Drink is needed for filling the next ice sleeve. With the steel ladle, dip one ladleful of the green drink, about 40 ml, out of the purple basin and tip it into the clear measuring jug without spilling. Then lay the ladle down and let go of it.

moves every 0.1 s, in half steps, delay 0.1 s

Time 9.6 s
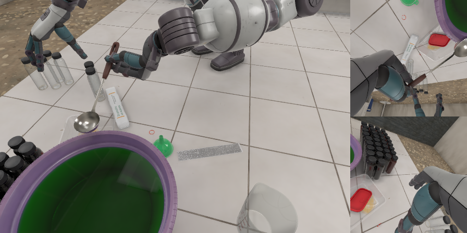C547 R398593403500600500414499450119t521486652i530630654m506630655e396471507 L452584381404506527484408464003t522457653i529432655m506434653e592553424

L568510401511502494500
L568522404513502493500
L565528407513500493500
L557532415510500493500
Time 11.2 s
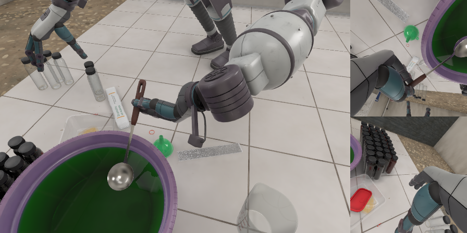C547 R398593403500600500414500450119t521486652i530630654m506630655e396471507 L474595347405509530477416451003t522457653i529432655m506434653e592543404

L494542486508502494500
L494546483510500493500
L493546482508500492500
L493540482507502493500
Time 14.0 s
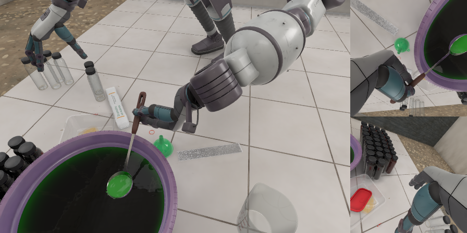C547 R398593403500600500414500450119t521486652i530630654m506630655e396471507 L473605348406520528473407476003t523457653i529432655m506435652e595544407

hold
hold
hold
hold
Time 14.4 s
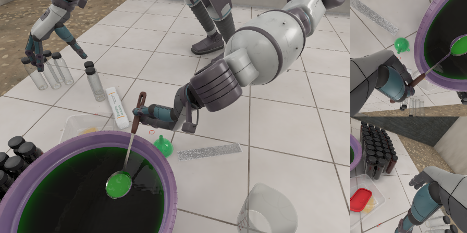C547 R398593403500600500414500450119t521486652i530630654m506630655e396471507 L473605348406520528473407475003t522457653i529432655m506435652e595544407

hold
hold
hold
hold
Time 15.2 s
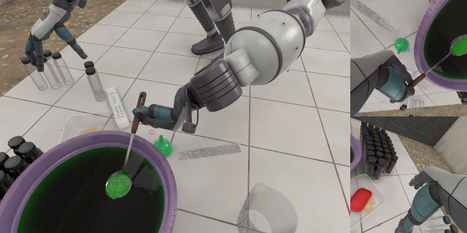C547 R398593403500600500414500450119t521486652i530630654m506630655e396471507 L473605348406520528473407475003t522457653i529432655m506435652e595544407

hold
hold
hold
hold
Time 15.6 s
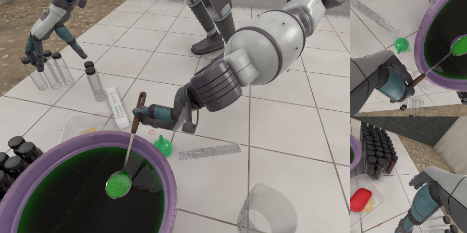C547 R398593403500600500414500450119t521486652i530630654m506630655e396471507 L473605348406520528473407475003t522457653i529432655m506435652e595544407

hold
hold
hold
hold
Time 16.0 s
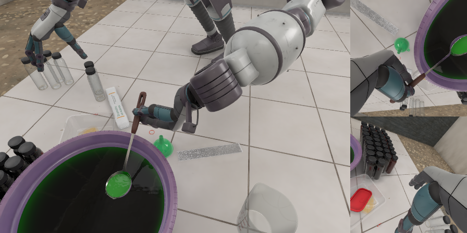C547 R398593403500600500414500450119t521486652i530630654m506630655e396471507 L473605348406520528473407475003t522457653i529432655m506435652e595544407

hold
hold
hold
hold
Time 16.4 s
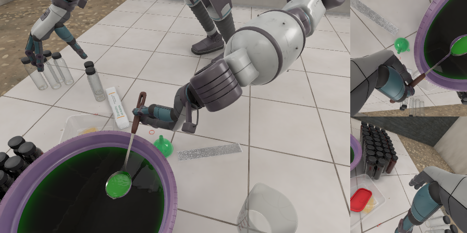C547 R398593403500600500414500450119t521486652i530630654m506630655e396471507 L473605348406520528473407475003t522457653i529432655m506435652e595544407

hold
hold
hold
hold
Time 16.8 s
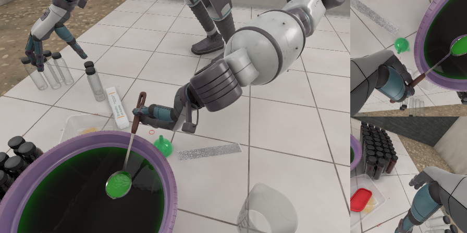C547 R398593403500600500414500450119t521486652i530630654m506630655e396471507 L473605348406520528473407475003t522457653i529432655m506435652e595544407

hold
hold
hold
hold
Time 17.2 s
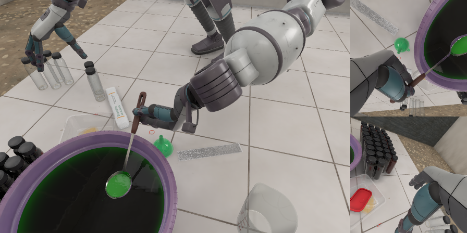C547 R398593403500600500414500450119t521486652i530630654m506630655e396471507 L473605348406520528473407475003t522457653i529432655m506435652e595544407

hold
hold
hold
hold
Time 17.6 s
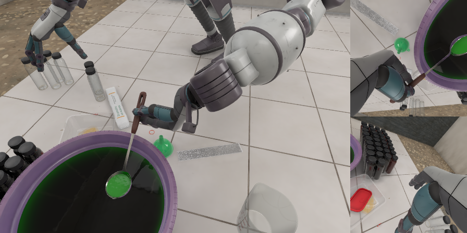C547 R398593403500600500414500450119t521486652i530630654m506630655e396471507 L473605348406520528473407475003t522457653i529432655m506435652e595544407

hold
hold
hold
hold
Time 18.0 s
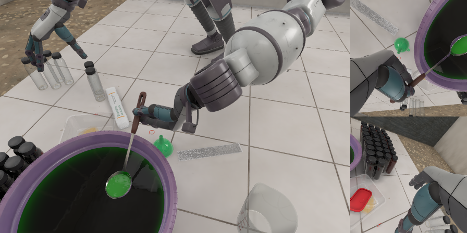C547 R398593403500600500414500450119t521486652i530630654m506630655e396471507 L473605348406520528473407475003t522457653i529432655m506435652e595544407

hold
hold
L501500501499500501500
L503500503496500504500
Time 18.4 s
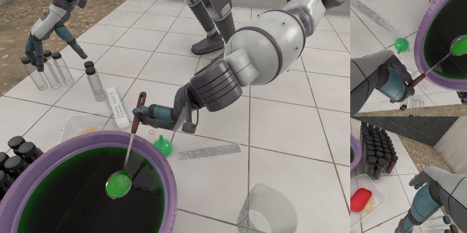C547 R398593403500600500414500450119t521486652i530630654m506630655e396471507 L473605348406520528473407475003t522457653i529432655m506435652e595544407

L508500506493498510500
L516500507492496517500
L524496507490496521500
L531490506490494521500
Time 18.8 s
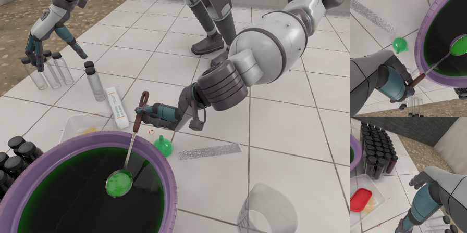C547 R398593403500600500414500450119t521486652i530630654m506630655e396471507 L475605349405515526479405478003t522457653i529432655m506435652e597545411

L538480504490492518500
L547474504492492514500
L554470500494490508500
L559468497499488504500
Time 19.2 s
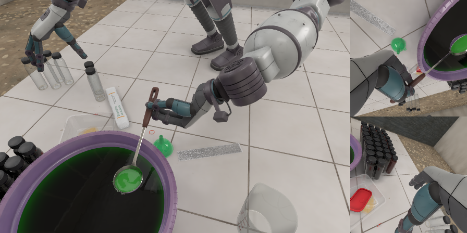C547 R398593403500600500414500450119t521486652i530630654m506630655e396472507 L483600349402504520492402484003t522457653i529432655m506435652e605546420

L566474496499486501500
L574482494499484501500
L581492493499482501500
L585498492500482503500
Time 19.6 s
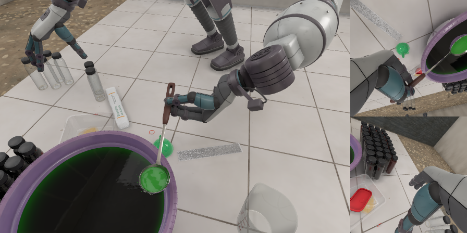C547 R398593403500600500414500450119t521486652i530630654m506630655e396471507 L495596348401504512494401484003t522457653i529432655m506435652e616543428

L589500487500480503500
L592500487499480501500e535492555
L592500487499480501500e532490555
L589500487500480500500e530490550
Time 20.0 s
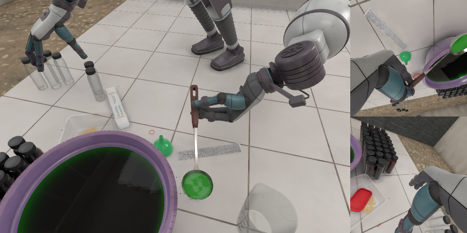C547 R398593403500600500414500450119t521486652i530630654m506630655e396472507 L515596345400503497497401484003t522457653i529432655m506435652e624541438

L588502486500480500500
L583502485499482501500
L576506486499484501500
L569508484499484501500
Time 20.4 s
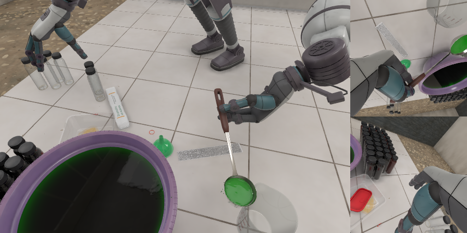C547 R398593403500600500414500450119t521486652i530630654m506630655e396472507 L533596341401503484500401483003t522457653i529432655m506435652e630539448

L559512486500486500500
L552514487500488500500
L541516490499490499500
L534518494499492499500
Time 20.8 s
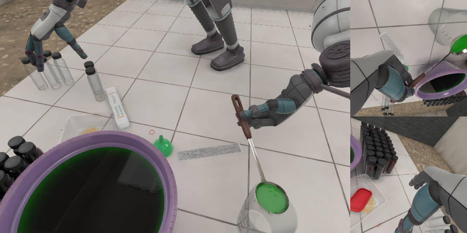C547 R398593403500600500414500450119t521486652i530630654m506630655e396471507 L545598338403503475501401483003t522457653i529432655m506435652e632538452

L523514494497494500500
L517512494499496501500
L508506497
hold
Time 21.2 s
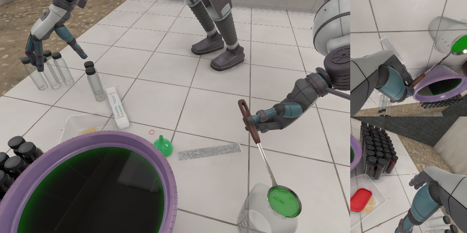C547 R398593403500600500414500450119t521486652i530630654m506630655e396472507 L550601337404503471502401484003t522457653i529432655m506435652e632538454

hold
L500500500
hold
hold
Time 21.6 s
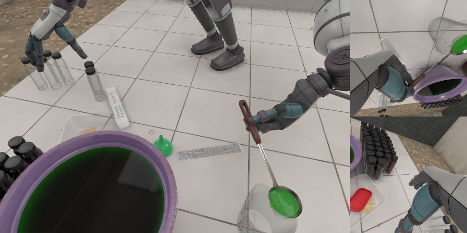C547 R398593403500600500414500450119t521486652i530630654m506630655e396471507 L550601337404503471502401483003t522457653i529432655m506435652e632538454

L500500500
hold
hold
hold
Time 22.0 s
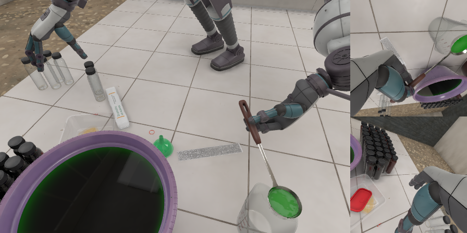C547 R398593403500600500414500450119t521486652i530630654m506630655e396472507 L550601337404503471502401483003t522457653i529432655m506435652e632538454

hold
hold
hold
hold
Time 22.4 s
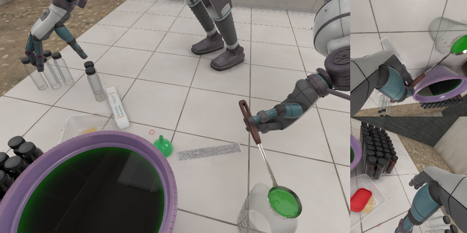C547 R398593403500600500414500450119t521486652i530630654m506630655e396472507 L550601337404503471502401483003t522457653i529432655m506435652e632538454

L497498500501500493500
L493498499503500489500
L490496496506500483500
L489496497507500479500
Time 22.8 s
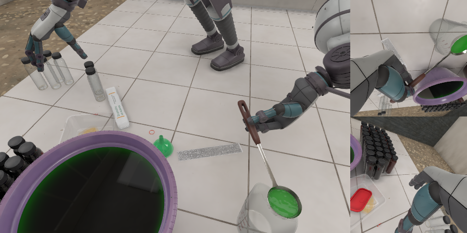C547 R398593403500600500414499450119t521486652i530630654m506630655e396471507 L549602337405508471497402482003t522457653i529432655m506435652e633537453

L487496496507502476500
L486498497509500475500
L484498496509500475500
L484498496510500473500
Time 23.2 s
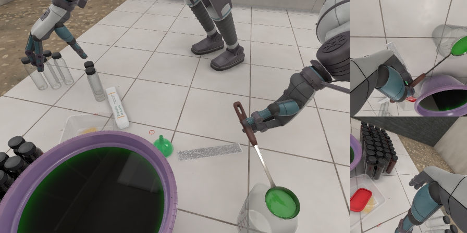C547 R398593403499600500414499450119t521486652i530630654m506630655e396472507 L546602336407525472482405476003t522457653i529432655m506435652e638532446

L484500496510500473500
L483502494510498470500
L482502496510498470500
L483502494510500470500
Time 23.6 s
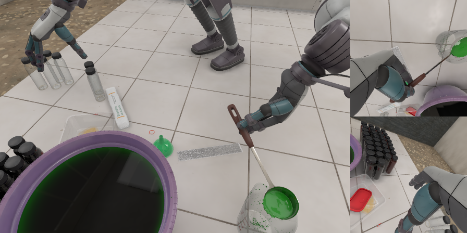C547 R398593403499600500414499450119t521486652i530630654m506630655e396472507 L543603335414544474464412469003t522457653i529432655m506435652e639527436

L483504494510500470500
L482504493509500469500
L482506496509498469500
L482508496510498467500
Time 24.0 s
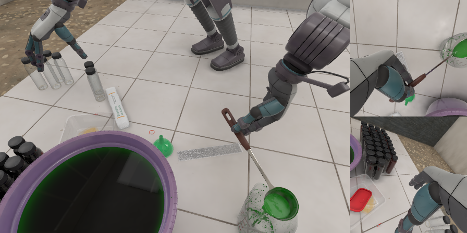C547 R398593403499600500414499450119t521486652i530630654m506630655e396471507 L540605334425563477447424463003t522457653i529432655m506435652e637523423

L482510496511498466500
L482508493510498465500e451506436
L483510494510498465500e438526452
L483512494510500465500e428538462
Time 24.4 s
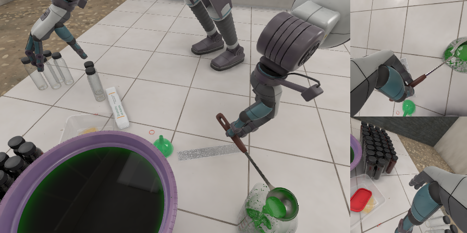C547 R398593403499600500414499450119t521486652i530630654m506630655e396472507 L538607334440577481434438458003t521457653i529432655m506434653e630522409

L484512496507500467500t503481494e429538469
L486510497506500472500e441526472
L490508499506500477500
L493506496504500484500
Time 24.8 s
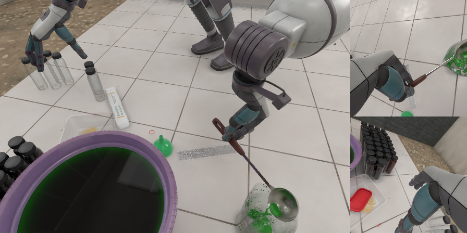C547 R398593403499600500414499450119t521486652i530630654m506630655e396472507 L535610333460591486421458454003t522457653i529432655m506434653e617529403

L496504499503500489500
L496502501503500492500
L497500500
hold
